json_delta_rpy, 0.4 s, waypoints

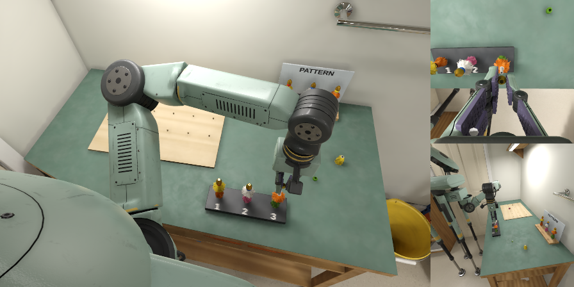R 488 -237 164, 1 0 -100, 1 -100 0, 11. Base. Camera 178 -151 738, 56 15 -82, 22 -97 -2

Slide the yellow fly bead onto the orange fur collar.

{"arm": {"position": {"x": 0.1, "y": 0.1, "z": -15.7}, "grip": 0.00}, "base": {"forward": 0.1, "left": 0.0, "turn_left": 0.0}}
